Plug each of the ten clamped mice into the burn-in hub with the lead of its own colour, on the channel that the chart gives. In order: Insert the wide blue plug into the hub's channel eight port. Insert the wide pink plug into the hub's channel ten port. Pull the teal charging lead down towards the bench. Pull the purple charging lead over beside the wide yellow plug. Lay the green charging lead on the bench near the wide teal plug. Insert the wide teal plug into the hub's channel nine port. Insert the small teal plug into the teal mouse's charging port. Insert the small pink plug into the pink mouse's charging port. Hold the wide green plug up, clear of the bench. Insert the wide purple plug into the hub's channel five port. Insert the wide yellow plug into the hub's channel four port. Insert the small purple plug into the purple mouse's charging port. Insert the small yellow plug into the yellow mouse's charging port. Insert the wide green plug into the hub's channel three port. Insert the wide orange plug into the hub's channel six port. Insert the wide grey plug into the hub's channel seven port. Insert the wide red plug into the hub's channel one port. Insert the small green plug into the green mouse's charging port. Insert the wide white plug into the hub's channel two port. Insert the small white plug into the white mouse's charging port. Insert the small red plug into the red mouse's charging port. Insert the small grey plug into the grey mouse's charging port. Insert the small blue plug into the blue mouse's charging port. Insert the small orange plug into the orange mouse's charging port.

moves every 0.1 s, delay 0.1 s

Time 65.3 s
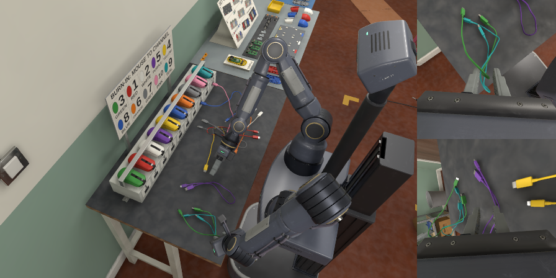C553 R511785419457573447525566571024e567684493 L517776348478585548591500542024e568658326

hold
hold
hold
L501500504505501502500
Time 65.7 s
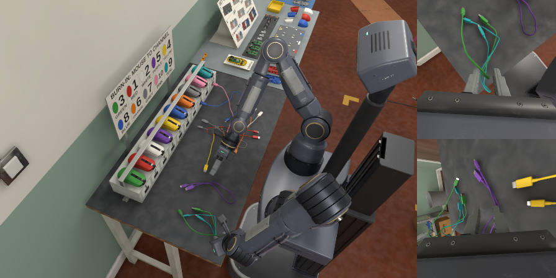C553 R511785419457573447525566571024e567684493 L517776348478585548591500542024e568658326

L500501508511501504500
L497500509514500506500e441503529
L495500508514500508500e437510526
L495500507513500508500e444516515
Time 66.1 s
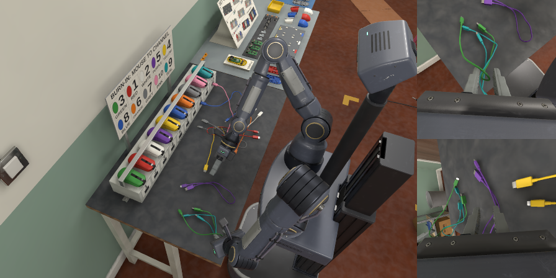C553 R511785419457573447525566571024e567684493 L516776350475577559591499541024e554658332

L497500506512500506500
L499499504507500504500
L500499502503500502500
hold
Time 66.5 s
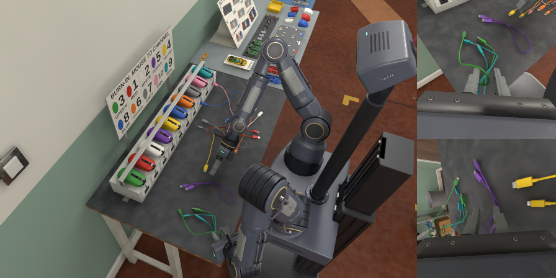C553 R511785419457573447525566571024e567684493 L514777353468565569591500541024e536664336

L501500500500500500476
hold
hold
L502499500
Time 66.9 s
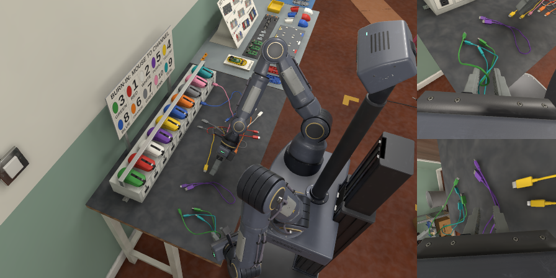C553 R511785419457573447525566571024e567684493 L514777353468564570591501541020e536664335

hold
hold
hold
hold
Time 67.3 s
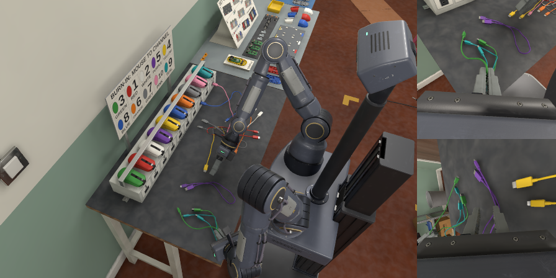C553 R511785419457573447525566571024e567684493 L515776353468564570591501541003e536664335

L500498501
L497489502501500500500
L494478503502501500500
L491469505503501501500
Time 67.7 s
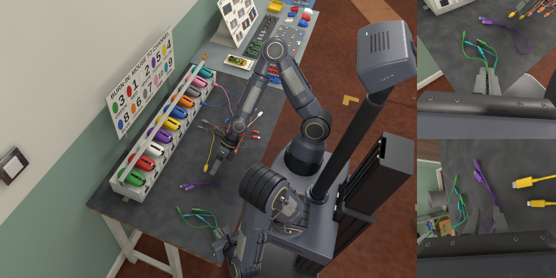C553 R511785419457573447525566571024e567684493 L514775353468564570591500541003e538663335

L489465506503501502500
L487463505504501502500
L487462505504501502500
L486462504503501502500
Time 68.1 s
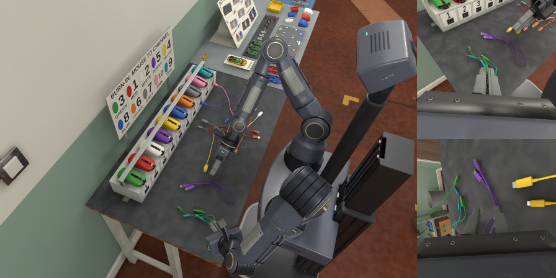C553 R511785419457573447525566571024e567684493 L509762355468560573592500540003e562658329

L486461504503501502500
L486462503503501501500
L486462503504501501500
L485463502
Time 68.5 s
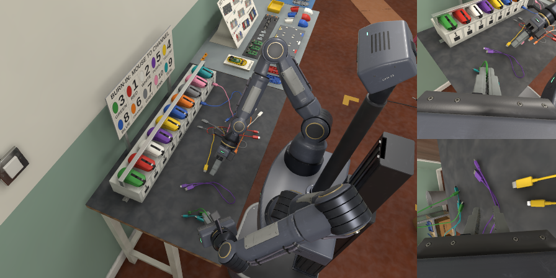C553 R511785419457573447525566571024e567684493 L503746356468557576592501538003e579660320

L485462501503500501500
L485463500503500501500
L485464499503500501500
L483464499502500501500
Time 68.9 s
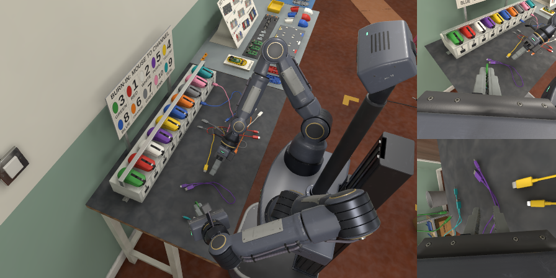C553 R511785419457573447525566571024e567684493 L496732357468554578592500538003e583661319

L482464498502500501500
L481468496502500501500
L480473493502500501500
L477479489501501501500
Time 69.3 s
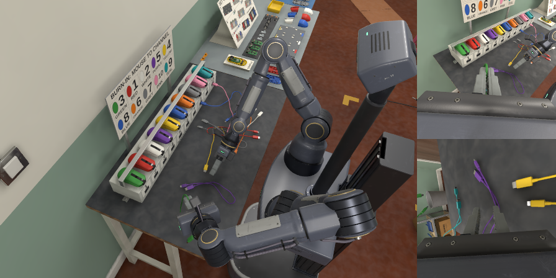C553 R511785419457573447525566571024e567684493 L489718355467551579593500538003e581661319

L477484487501501501500
L479489487
L484492489
L491495494
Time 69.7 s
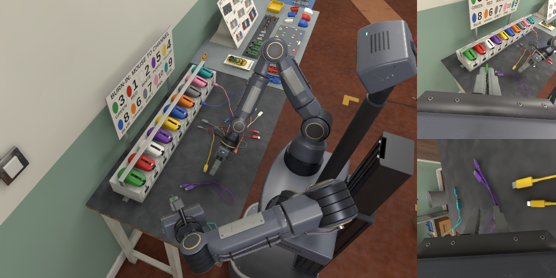C553 R511785419457573447525566571024e567684493 L479711350468550580593500537003e570659324

L497498498500501500500
hold
hold
hold
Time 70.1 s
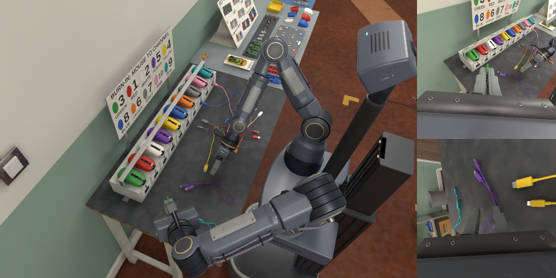C553 R511785419457573447525566571024e567684493 L476710349469550581593500536003e566658327

hold
hold
hold
hold
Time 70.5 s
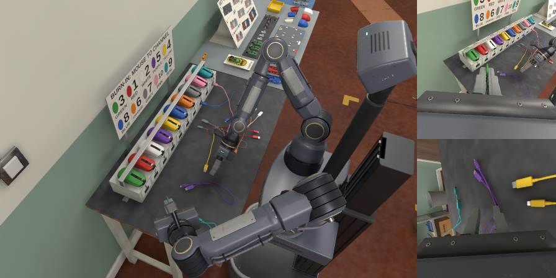C553 R511785419457573447525566571024e567684493 L476710349469550581593500536003e566658327

hold
hold
hold
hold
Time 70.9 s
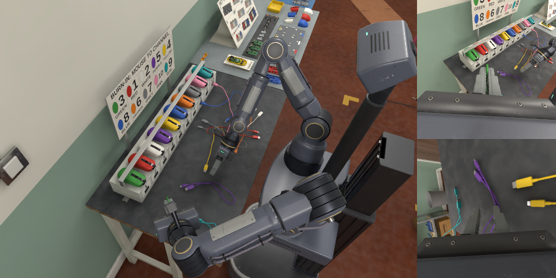C553 R511785419457573447525566571024e567684493 L476710349469550581593500536003e566658327

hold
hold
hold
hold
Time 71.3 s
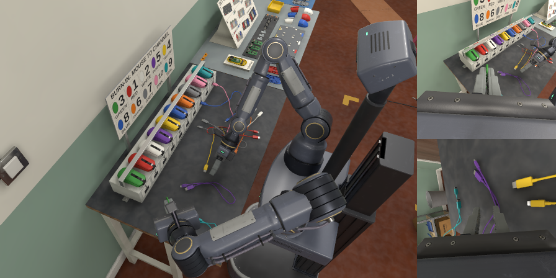C553 R511785419457573447525566571024e567684493 L476710349469550581593500536003e566658327

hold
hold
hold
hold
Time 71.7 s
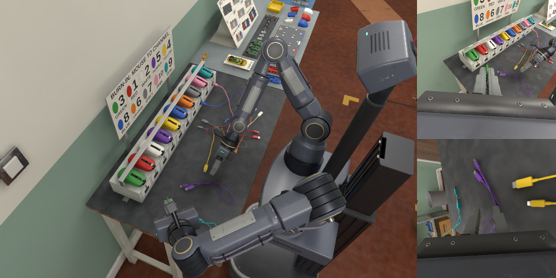C553 R511785419457573447525566571024e567684493 L476710349469550581593500536003e566658327

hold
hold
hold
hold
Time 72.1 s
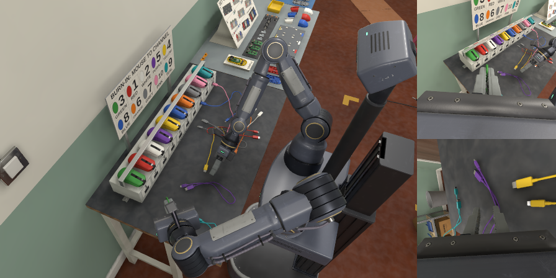C553 R511785419457573447525566571024e567684493 L476710349469550581593500536003e566658327

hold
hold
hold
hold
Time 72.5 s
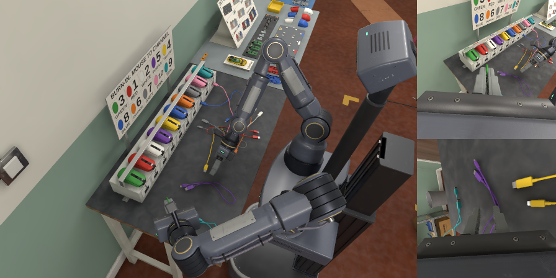C553 R511785419457573447525566571024e567684493 L476710349469550581593500536003e566658327

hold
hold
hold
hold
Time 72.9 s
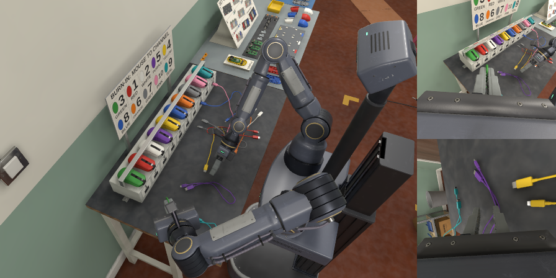C553 R511785419457573447525566571024e567684493 L476710349469550581593500536003e566658327

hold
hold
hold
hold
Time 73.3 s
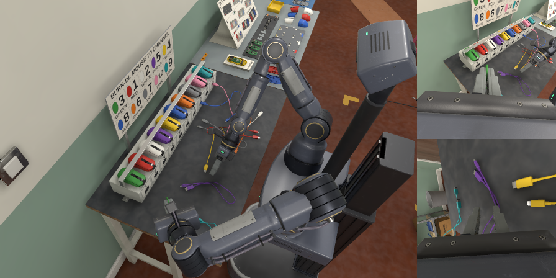C553 R511785419457573447525566571024e567684493 L476710349469550581593500536003e566658327

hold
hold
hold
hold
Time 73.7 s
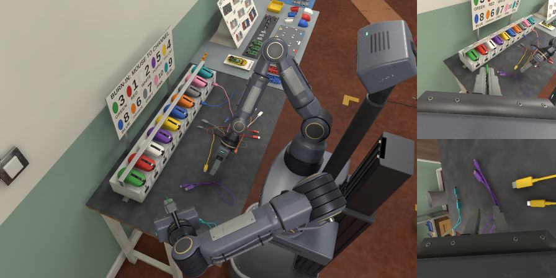C553 R511785419457573447525566571024e567684493 L476710349469550581593500536003e566658327

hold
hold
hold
L499502509499503500500
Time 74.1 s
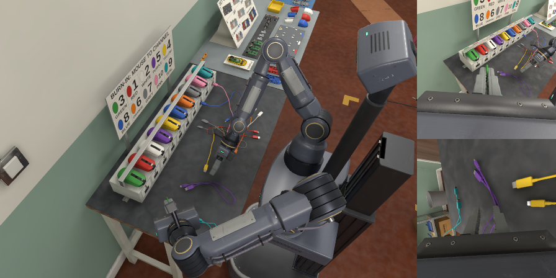C553 R511785419457573447525566571024e567684493 L476710349469550581593500536003e566658327

L496506519498507499500
L492510531496512499500
L490512538496515499500
L490513542495517499500
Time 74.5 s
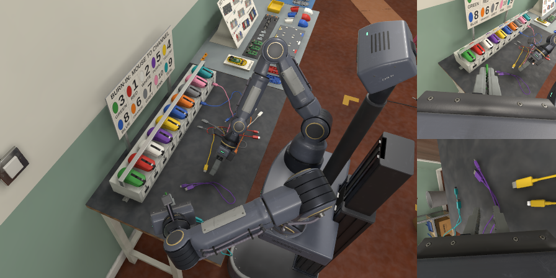C553 R511785419457573447525566571024e567684493 L474712355477553582596500528003e559658330

L490514541495517500500
L490514541495517500500
L489514540496516500500
L489513540496516500500
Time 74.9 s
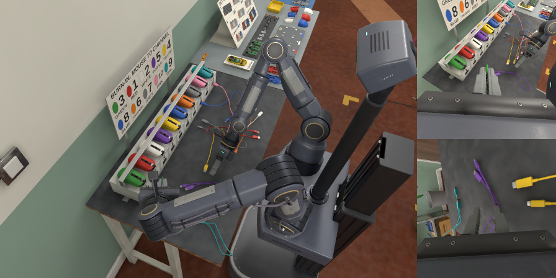C553 R511785419457573447525566571024e567684493 L469718372497559581600500503003e544659340

L490513538496515501500
L493510532496513501500
L495509524497510501500e481510520
L500514512498505501500e489506514
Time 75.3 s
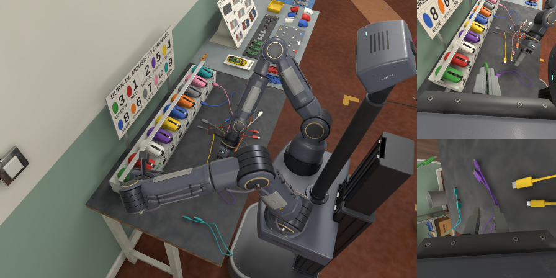C553 R511785419457573447525566571024e567683493 L465724387514563576598500482003e531664350

L504522504
L508531498498500501500
L510537497497500501500
L513541497496500501500
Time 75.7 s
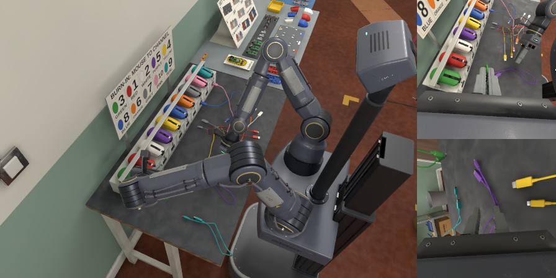C553 R511785419457573447525566571024e567683493 L465732390517565574597500477003e528666354

L517539496496500501500
L522535495496500501500
L527533493495500501500e505496502
L529532492495500501500e507495502
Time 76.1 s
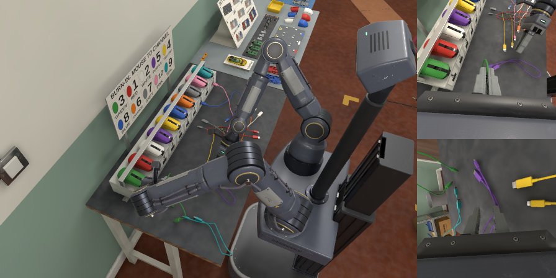C553 R511785419457573447525566571024e567684493 L471749389516569570597500477003e528666354

L530530492495500501500e507496500
L531530491495500501500e507496498
L531529491494500502500
L531528491495500501500
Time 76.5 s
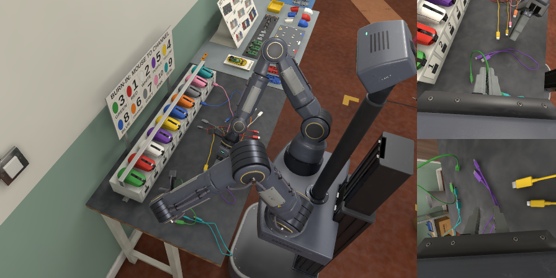C553 R511785419457573447525566571024e567684493 L483762386515574566597500478003e531664353

R501500500 L532528491495500501500
L532527491495500501500
L533527491495500501500
L534527491495500501500e499501501
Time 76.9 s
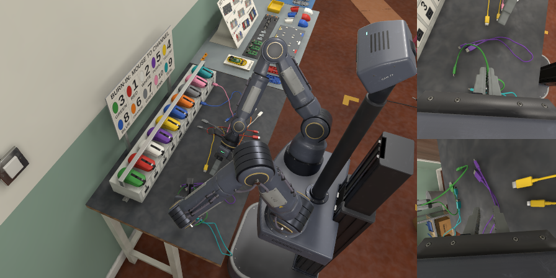C553 R511785419457573447525566571024e567684493 L496774382514579560597500478003e533663352

L533525491495500501500e497501502
L532524491495501501500e496502501
L530522492496500501500e494503498
L528520492496500501500e494504498
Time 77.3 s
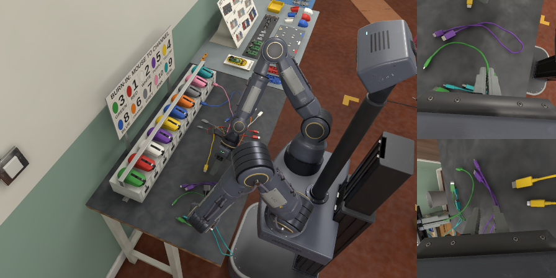C553 R511785419457573447525566571024e567684493 L509784379513583555597500478003e532664351

L526517492497500501500
L523514493497500501500
L519511495498500500519
L511506497
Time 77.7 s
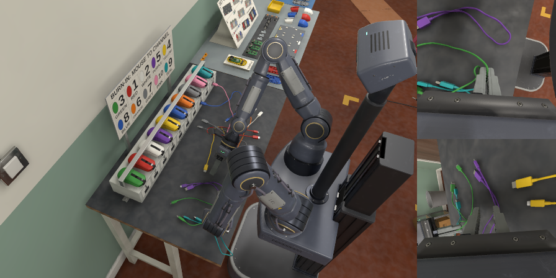C553 R511785419457573447525566571024e567684493 L520792376512585551597500478003e529666350

L505503498499500500500
L502500500
hold
hold
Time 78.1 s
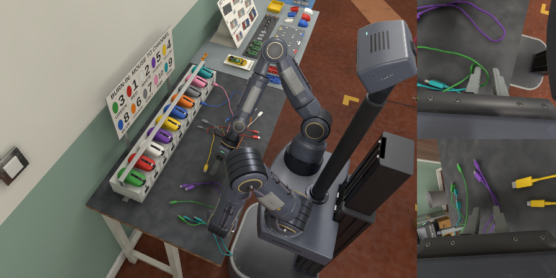C553 R511785419457573447525566571024e567684493 L522794375512586550597500478022e528666349

hold
hold
L500498499
L499490495
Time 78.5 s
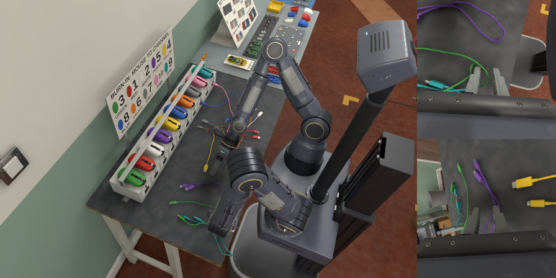C553 R511785419457573447525566571024e567684493 L522794375512586550597500478022e528666349

L498481489
L497474485
L497473484
L497474485
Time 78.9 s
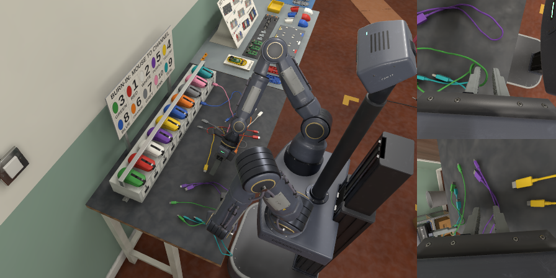C553 R511785419457573447525566571024e567684493 L521787371511586550597500478022e536662346

L498478488
L500487493
hold
hold
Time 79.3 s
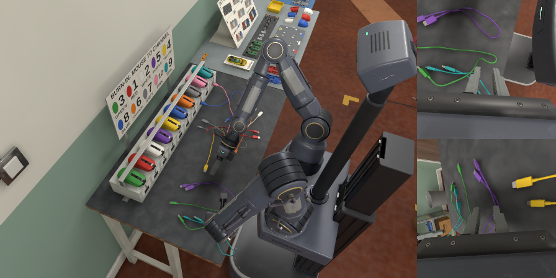C553 R511785419457573447525566571024e567684493 L520779366511586550597500478022e548658340

hold
hold
hold
hold
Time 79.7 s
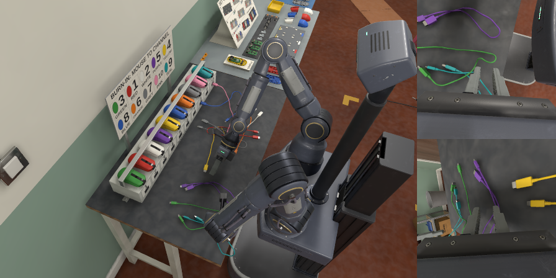C553 R511785419457573447525566571024e567684493 L520779366512586550597500478022e548658340

hold
hold
hold
hold
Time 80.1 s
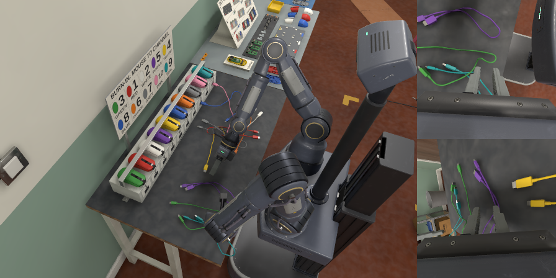C553 R511785419457573447525566571024e567684493 L520779366512586550597500478022e548658340

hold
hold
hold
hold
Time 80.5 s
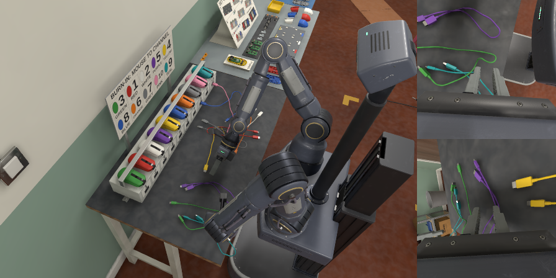C553 R511785419457573447525566571024e567684493 L520779366512586550597500478022e548658340

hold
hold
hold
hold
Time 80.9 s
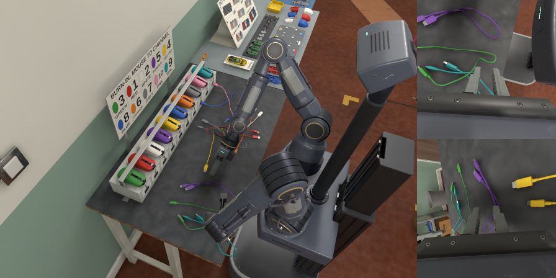C553 R511785419457573447525566571024e567684493 L520779366512586550597500478022e548658340

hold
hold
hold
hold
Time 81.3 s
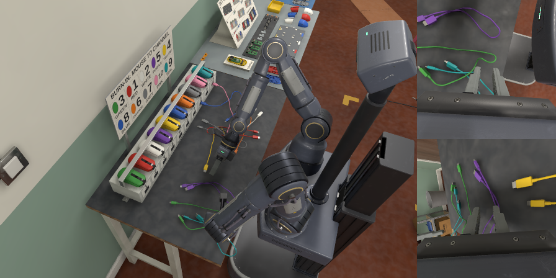C553 R511785419457573447525566571024e567684493 L520779366512586550597500478022e548658340

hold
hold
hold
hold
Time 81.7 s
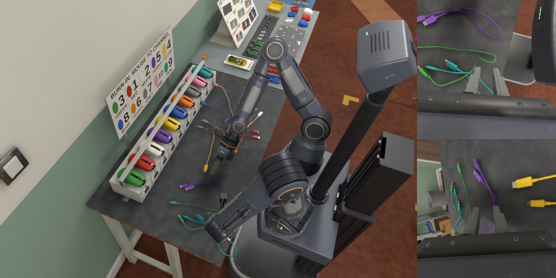C553 R511785419457573447525566571024e567684493 L520779366512586550597500478022e548658340

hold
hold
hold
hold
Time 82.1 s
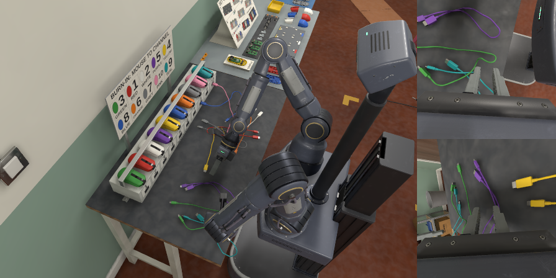C553 R511785419457573447525566571024e567684493 L520779366512586550597500478022e548658340

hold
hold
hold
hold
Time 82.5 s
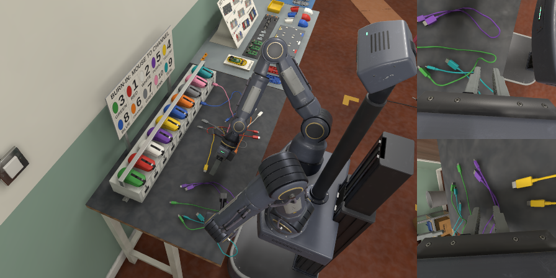C553 R511785419457573447525566571024e567684493 L520779366512586550597500478022e548658340

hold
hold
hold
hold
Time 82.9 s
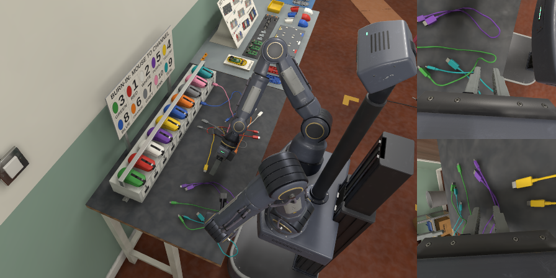C553 R511785419457573447525566571024e567684493 L520779366512586550597500478022e548658340

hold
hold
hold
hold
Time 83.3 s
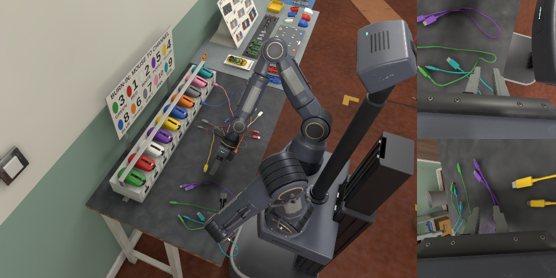C553 R511785419457573447525566571024e567684493 L520779366512586550597500478022e548658340

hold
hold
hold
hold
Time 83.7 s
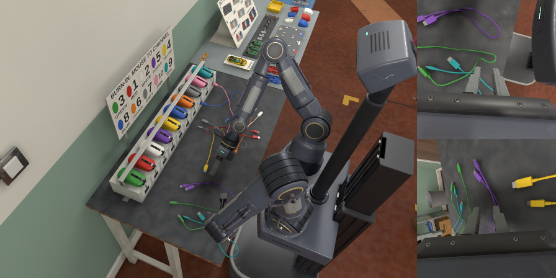C553 R511785419457573447525566571024e567684493 L520779366512586550597500478022e548658340

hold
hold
R501499500500500500503 L498489494500497500504
L495478488499493500500
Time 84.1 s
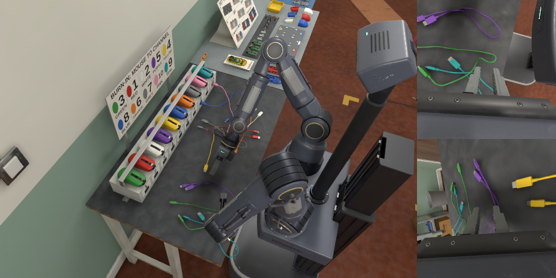C553 R511785419457573447525566571024e567684493 L520779366512586550597500478022e548658340

L493465481498488501500
R501499499 L492456476498485500500e572512437
R499494491503502499503 L490450471498482500500e572519445
R497490483506505497503 L489449469497481500500
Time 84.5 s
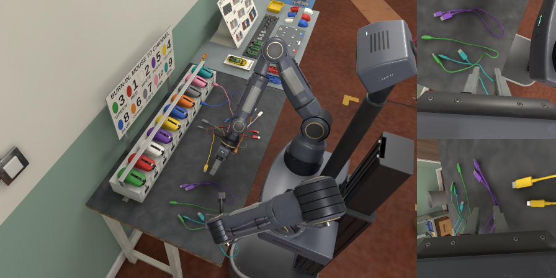C553 R511785419457573447525566571024e567684493 L517766360504587550600500492026e570660322

R496490476509508496503 L491458475497484500500
R496495476510509495500 L494469482498489499500
R495498476510509494500 L495477488499492499500
R496499477510509494500 L496479489499493499500
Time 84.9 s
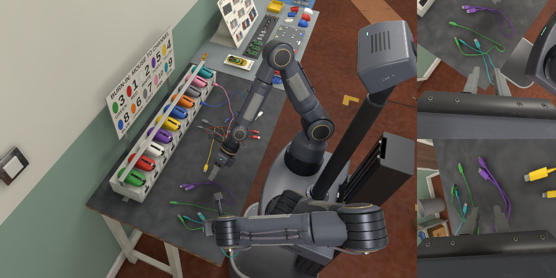C553 R510782410457581459535556575027e566671467 L514749349493589546599500514026e589665313

R497498476510509494500 L497479489499493500500
R496498473511510493500 L496475487499492500500
R494499469512512492500e526508407 L495473486499491500500
R494499467513513492500 L494473485498490499500
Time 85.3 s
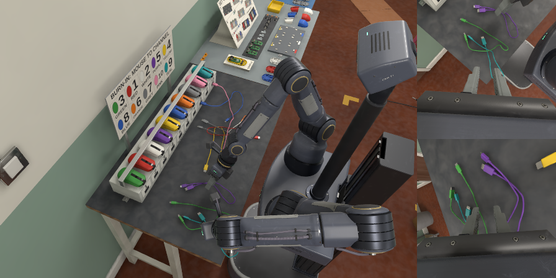C553 R508782401461589477550542576027e572665431 L512740344489589544597500525026e594666313

R494499468513513491500 L494472485498490499500
R493499462513515489500 L494467483498489500500
R491501456515517486500 L493463481499487500500
R494505460513516487500 L493465481499487499500
